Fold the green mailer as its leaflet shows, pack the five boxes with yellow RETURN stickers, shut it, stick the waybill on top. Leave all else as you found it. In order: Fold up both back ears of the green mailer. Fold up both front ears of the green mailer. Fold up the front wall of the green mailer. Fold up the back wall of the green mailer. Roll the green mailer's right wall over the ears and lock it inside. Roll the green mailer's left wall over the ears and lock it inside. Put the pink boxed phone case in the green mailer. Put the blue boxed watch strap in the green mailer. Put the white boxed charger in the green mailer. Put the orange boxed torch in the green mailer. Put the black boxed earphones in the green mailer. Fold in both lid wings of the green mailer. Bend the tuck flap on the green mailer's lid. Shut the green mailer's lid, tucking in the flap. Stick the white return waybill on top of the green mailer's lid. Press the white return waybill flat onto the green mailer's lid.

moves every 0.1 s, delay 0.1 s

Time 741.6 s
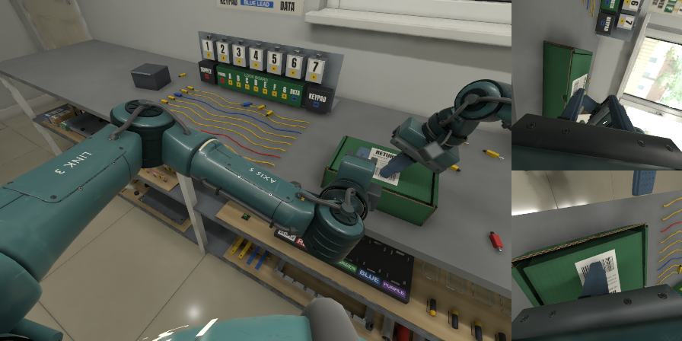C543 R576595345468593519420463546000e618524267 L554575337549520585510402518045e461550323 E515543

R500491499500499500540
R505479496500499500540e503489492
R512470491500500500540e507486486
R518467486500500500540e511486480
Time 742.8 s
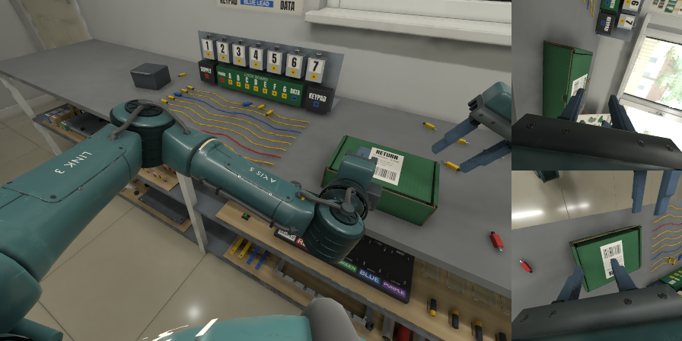C543 R592571331468593519419463545050e628516248 L554575337549521585510402518045e461550323 E515543

hold
R500500500
hold
hold
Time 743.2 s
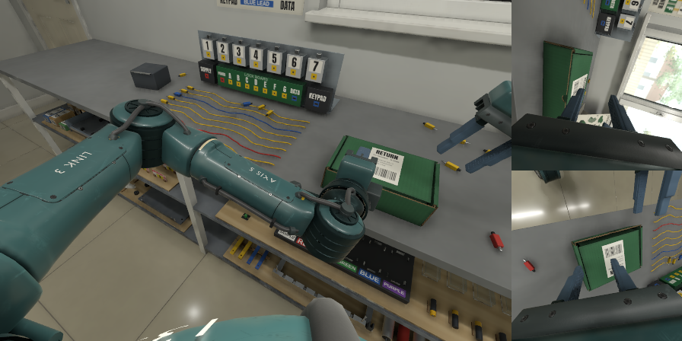C543 R593571330468593519419463545050e628517247 L554575337549521585510402518045e461550323 E515543

hold
hold
hold
hold
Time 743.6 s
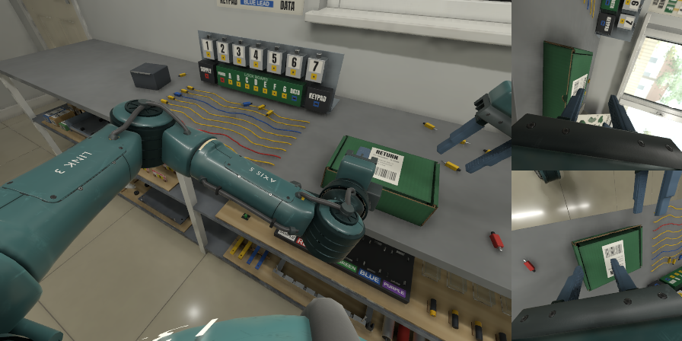C543 R593571330468593519419463545050e628516247 L554575337549521585510402518045e461550323 E515543

hold
hold
hold
hold
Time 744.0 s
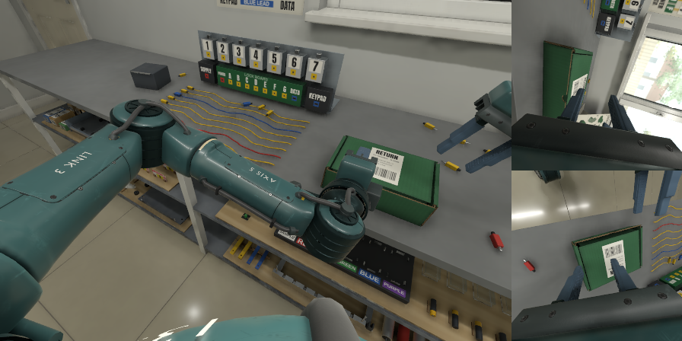C543 R593571330468593519419463545050e628516247 L554575337549521585510402518045e461550323 E515543

done
